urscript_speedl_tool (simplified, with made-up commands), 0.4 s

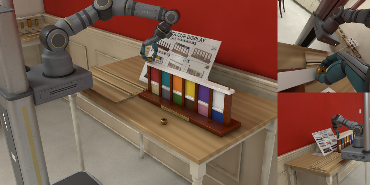R 30 490 1475, 1 100 0, -99 1 16, 20, tips 13 23 104, 20 55 106, 6 57 105. Base. Camera 1461, -2 41 91, 100 5 0

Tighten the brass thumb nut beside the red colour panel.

speedl(in_tool([0.000, -0.001, 0.000, -0.01, 0.02, -0.22]), a=5)
rq_move(183)
set_thumb([-0.003, -0.031, 0.006])
set_index([0.003, 0.019, 0.004])
set_middle([0.002, 0.016, 0.005])
set_base([0.000, 0.000, 0.000])
